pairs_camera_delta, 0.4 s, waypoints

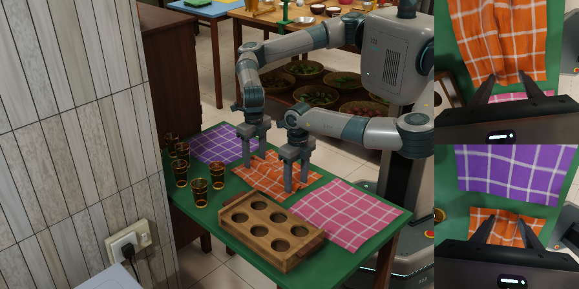R 138 58 1581, 7 85 52, 76 -38 53, 66. L 264 132 1445, 6 85 52, 76 -38 53, 68. Base. Camera 1648, -7 -85 -52

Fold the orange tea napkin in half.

R: position x=+1 y=+3 z=+2 rotation rx=+0.1 ry=+0.1 rz=-0.2 grip=-15 | L: position x=+1 y=+3 z=+2 rotation rx=-0.2 ry=-0.3 rz=-0.2 grip=-15 | base forward=+0 left=+0 turn_left=+0.0
